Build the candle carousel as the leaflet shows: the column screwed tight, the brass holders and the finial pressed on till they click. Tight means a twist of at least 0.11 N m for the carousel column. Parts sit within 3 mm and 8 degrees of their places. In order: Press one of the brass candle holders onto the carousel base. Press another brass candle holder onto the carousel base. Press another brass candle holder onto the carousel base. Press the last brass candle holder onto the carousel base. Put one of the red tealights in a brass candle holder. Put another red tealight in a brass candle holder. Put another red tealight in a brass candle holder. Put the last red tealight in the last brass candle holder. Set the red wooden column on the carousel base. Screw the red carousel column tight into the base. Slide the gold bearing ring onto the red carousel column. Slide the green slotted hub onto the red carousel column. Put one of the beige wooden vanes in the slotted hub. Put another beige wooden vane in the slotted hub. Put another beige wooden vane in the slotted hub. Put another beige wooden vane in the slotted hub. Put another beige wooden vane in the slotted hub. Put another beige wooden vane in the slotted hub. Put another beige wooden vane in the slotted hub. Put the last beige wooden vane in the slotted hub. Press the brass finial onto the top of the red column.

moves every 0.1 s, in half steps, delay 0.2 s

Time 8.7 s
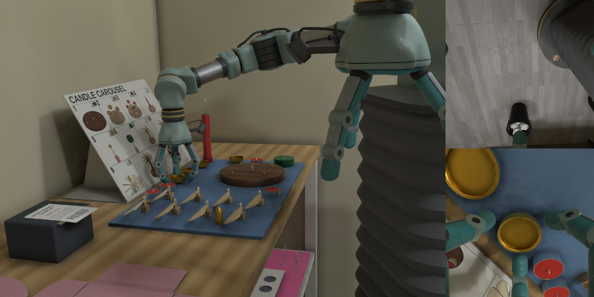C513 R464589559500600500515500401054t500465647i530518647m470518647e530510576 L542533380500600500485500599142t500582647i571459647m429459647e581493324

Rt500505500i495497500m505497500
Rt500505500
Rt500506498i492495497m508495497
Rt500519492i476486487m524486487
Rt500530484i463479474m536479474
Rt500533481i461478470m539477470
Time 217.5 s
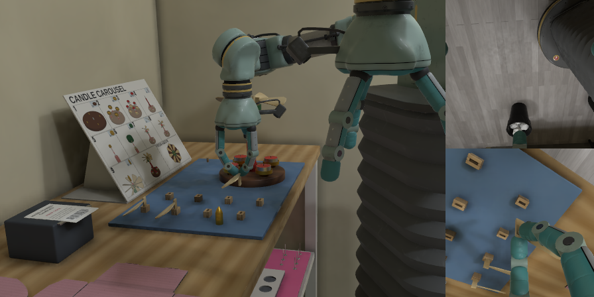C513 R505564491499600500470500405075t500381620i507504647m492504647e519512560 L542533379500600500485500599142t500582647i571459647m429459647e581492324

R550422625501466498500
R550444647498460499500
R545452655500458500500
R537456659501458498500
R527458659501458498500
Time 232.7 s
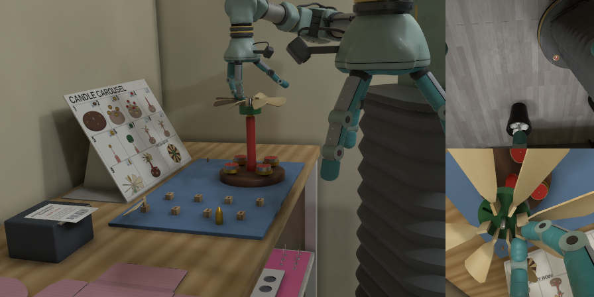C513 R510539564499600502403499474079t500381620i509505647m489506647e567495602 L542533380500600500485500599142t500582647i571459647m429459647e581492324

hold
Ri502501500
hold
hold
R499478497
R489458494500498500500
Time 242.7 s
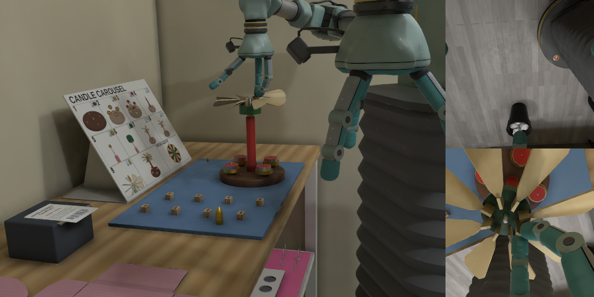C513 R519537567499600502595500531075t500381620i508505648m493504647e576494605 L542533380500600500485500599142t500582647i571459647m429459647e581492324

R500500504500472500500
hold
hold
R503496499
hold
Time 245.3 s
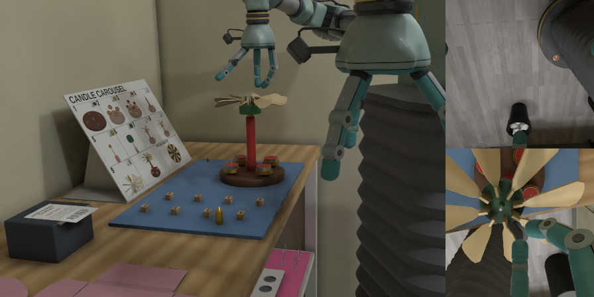C513 R521531569499600502586500550083t500381620i513507647m487508647e577494605 L542533380500600500485500599142t500582647i571459647m429459647e581492324

R500484487t500538525i506504500m494503500
R495472468t500549527
R483474432t500544521
R472488398t500527506e421450471
R461510368t500521501e400446459
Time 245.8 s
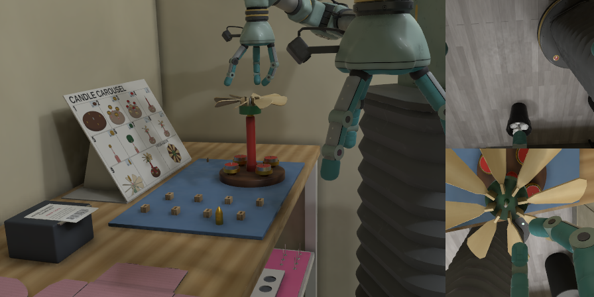C513 R520528566499600502586500550065t500418644i517510646m483510647e575492605 L542533380500600500485500599142t500582647i571459647m429459647e581492324

R458522354t500521500e386448445
R454532347497500501500t500518500
R457536345t500513500
R455536345496500500500t500512500
R455536345t500512500
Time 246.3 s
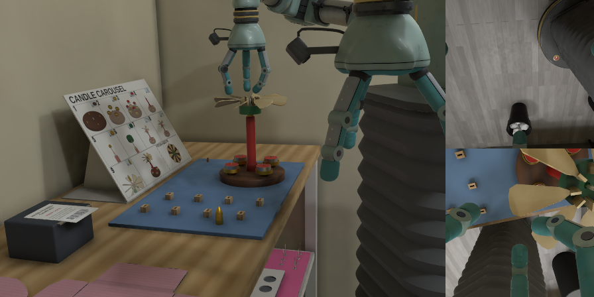C513 R511531539499600503586499550046t500451647i519511647m481511647e555482596 L542533380500600500485500599142t500582647i571459647m429459647e581492324

R455534345t500513500
R454538347t500513500
R458552354t500513500
R461574368497500501500t500504498i496497498m504498498
R470604395t500513495i483490491m517491491
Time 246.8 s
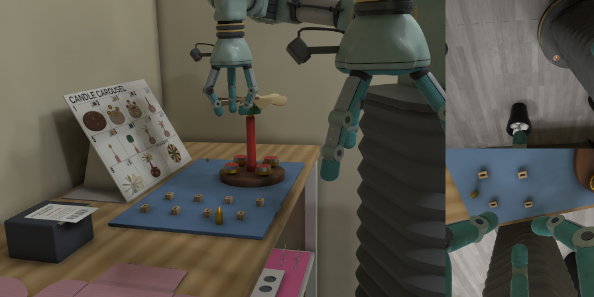C513 R502539507500600502586499550034t500469647i519511647m481511647e530481575 L542533380500600500485500599142t500582647i571459647m429459647e581492324

R479628424t500503499i498498499m502499499
R488642453497500501500t500513496i488493494m512493494
R493640474t500497503i510506505m490506505
R498618489t500498502
R499590497
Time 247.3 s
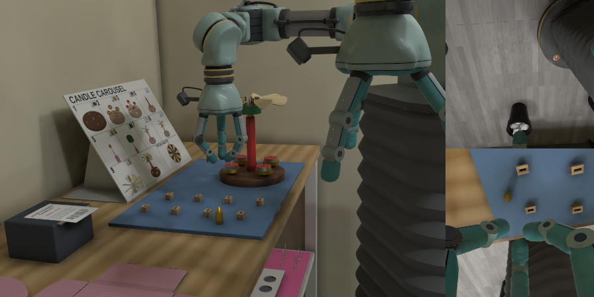C513 R496563488500600501586500550010t500482644i509505642m491505642e516493556 L542533379500600500485500599142t500582647i571459647m429459647e581492324

R502552501
Rm498501500
hold
hold
hold
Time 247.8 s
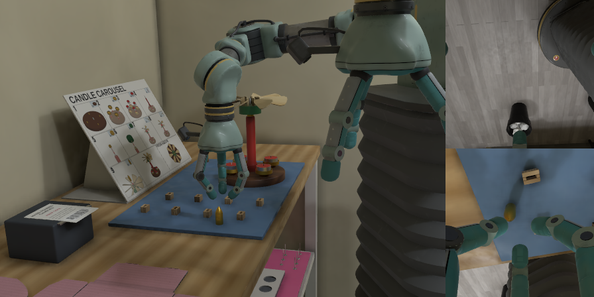C513 R496578487500600500586500550028t500478646i519511647m481511647e515505553 L542533379500600500485500599142t500582647i571459647m429459647e581492324

hold
hold
R501498503
hold
hold
R493498491
R485500482
R485498482
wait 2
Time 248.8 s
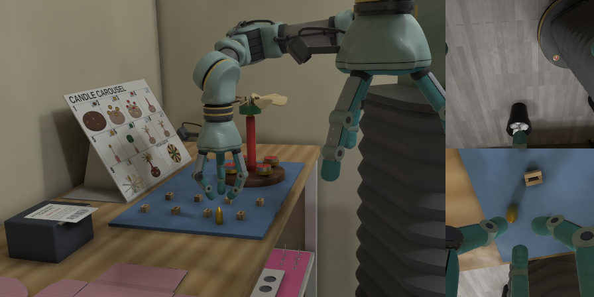C513 R495578486499600500586500550028t500478646i519511647m481511647e514505552 L542533379500600500485500599142t500582647i571459647m429459647e581492324

hold
hold
R501510503
R502524501
R502540501
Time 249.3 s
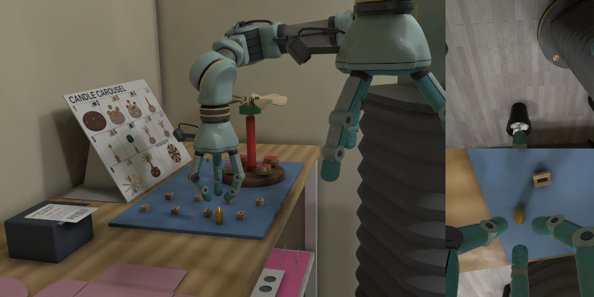C513 R493578484499600500586500550028t500478646i519511647m481511647e514505551 L542533379500600500485500599142t500582647i571459647m429459647e581492324

R502546501
R504540501
R504530501
R503516503500500500500
hold
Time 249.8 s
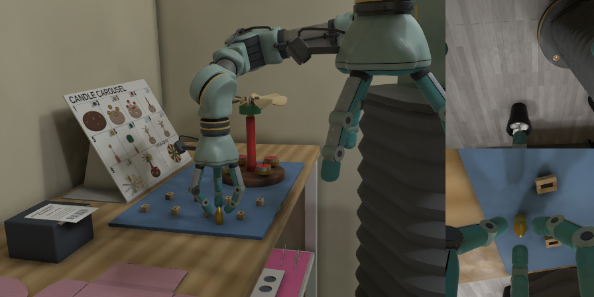C513 R493585484500600500586500550028t500478646i519511647m481511647e514510550 L542533379500600500485500599142t500582647i571459647m429459647e581492324

hold
hold
Rt500504500i496498500m503498500
Rt500505500i495497500m504497500
R502496501
Rt500505500i495497500m504497500
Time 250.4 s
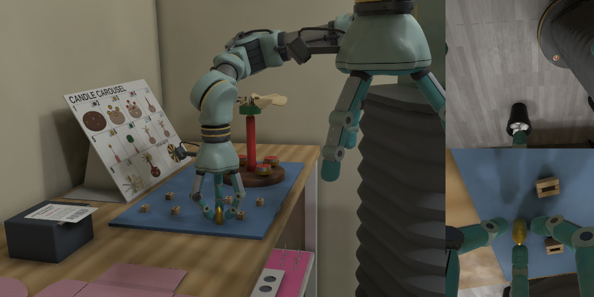C513 R494587484500600500586500550025t500479646i518510647m482511647e514511550 L542533379500600500485500599142t500582647i571459647m429459647e581492324

Rt500505500i495497500m504498500
Ri495497500m504498500
Ri499499499m505498500
Rt500506497i492495495m507496496
Rt500518490i477486484m522487485
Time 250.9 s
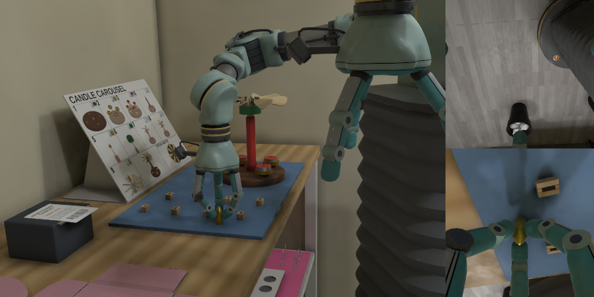C513 R494587484500600500586500550013t500485647i512507648m487508647e514511550 L542533379500600500485500599142t500582647i571459647m429459647e581492324

Rt500524485i469483476m528484477
R502494501i471483478m527484479
R502478501
R501454503
R502418505
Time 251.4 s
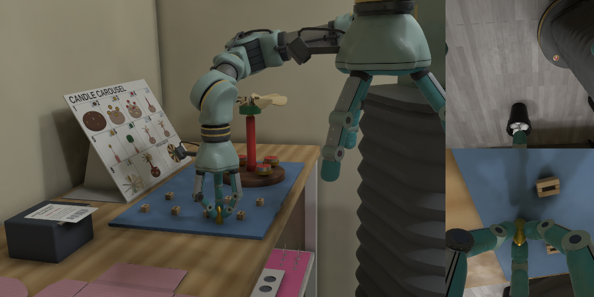C513 R494587484500600500586500550009t500487646i511506646m489506646e514511550 L542533379500600500485500599142t500582647i571459647m429459647e581492324

R507388511
R514364525
R523356541
R536368569
R548388595t500525484i469481474m530483475
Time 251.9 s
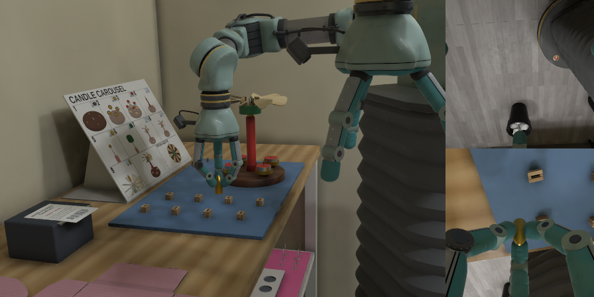C513 R494568486499600500586501550009t500487646i511506646m489506646e514501552 L542533379500600500485500599142t500582647i571459647m429459647e581492324

R555406616t500528482i466480470m533481471
R557418630t500530479i464478465m535480467
R553422635
R550424636
R546424636501500498500
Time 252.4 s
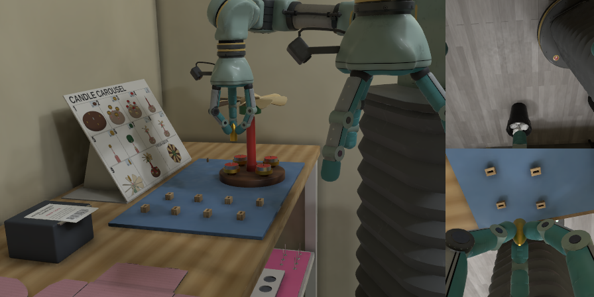C513 R504546507499600500586501550009t500488646i511506646m489506646e526487571 L542533379500600500485500599142t500582647i571459647m429459647e581492324

R540424639
R533424640
R527424640
R522426642
R516432640
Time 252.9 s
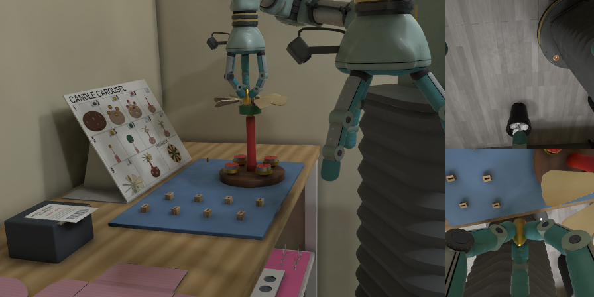C513 R512531536499600500586501550009t500488645i511506646m489507646e549482592 L542533380500600500485500599142t500582647i571459647m429459647e581492324

R513464633
R509500614
R505534579
R503548544
R501538515t500527482i467479470m532480471
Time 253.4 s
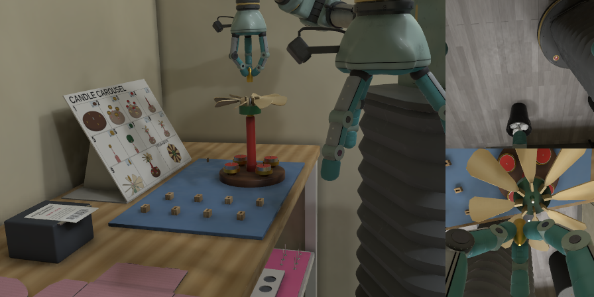C513 R515523563500600499586501550009t500488645i511506646m489507646e567486602 L542533380500600500485500599142t500582647i571459647m429459647e581492324

Rt500522486i472482477m527483478
R503502497500500500500t500521487i473483479m526484480
hold
hold
hold
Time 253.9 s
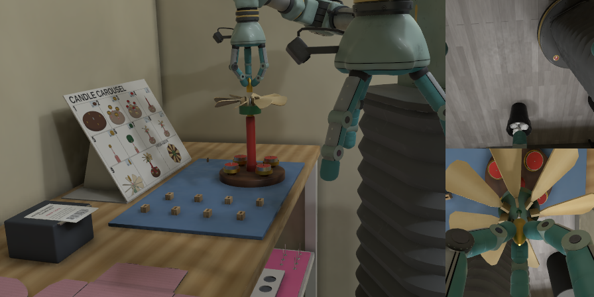C513 R515529566500600500586500550009t500487646i511506646m489506646e571490604 L542533380500600500485500599142t500582647i571459647m429459647e581492324

R502498501
R502500501
R502510501
R503520499
R503524499
R503522499
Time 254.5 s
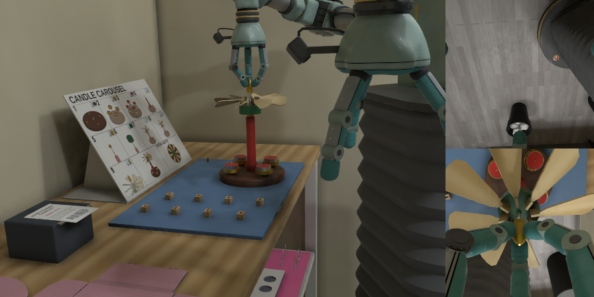C513 R515530566500600500586500550009t500487646i511506646m489506646e571490604 L542533380500600500485500599142t500582647i571459647m429459647e581492324

R502518501
R502516501
R503518499
R503518499
R503518499
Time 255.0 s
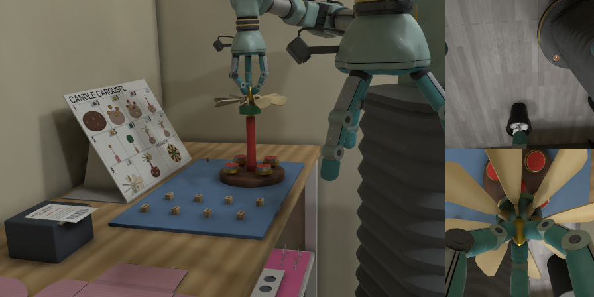C513 R515535566500600500586500551009t500487646i511506646m489506646e572492604 L542533380500600500485500599142t500582647i571459647m429459647e581492324

R502522501t500525484i470481474m529482475
R501522503t500527482i467479470m532481471
Rt500530479i463479465m535480467
R503520503
hold
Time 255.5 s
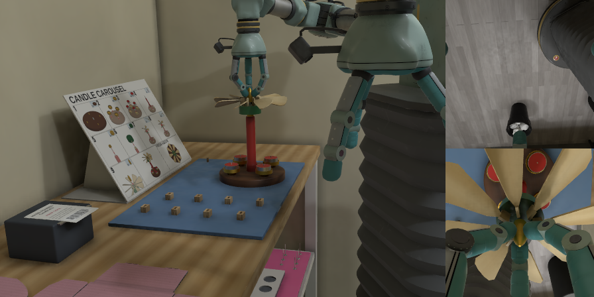C513 R515536566499600500586501550009t500488645i511507646m489506645e572492604 L542533379500600500485500599142t500582647i571459647m429459647e581492324

Rt500529480
hold
hold
R503506503
R503494503
R503492503
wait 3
